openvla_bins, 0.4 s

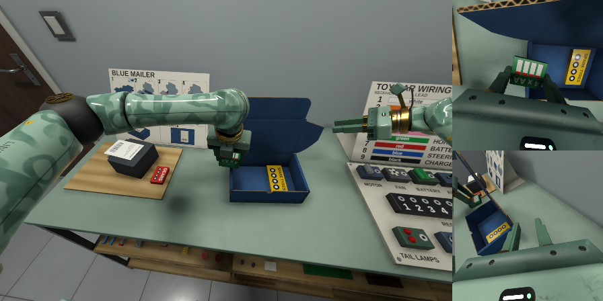R 359 -78 535, -73 0 68, 54 -60 59, 31. L 12 25 527, 4 55 84, 98 14 -13, 63. Base. Head 8 46. Camera 1319, 0 -70 -72

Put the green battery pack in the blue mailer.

128 128 128 128 128 128 71 187 123 140 128 107 108 136 128 128 128 128 128
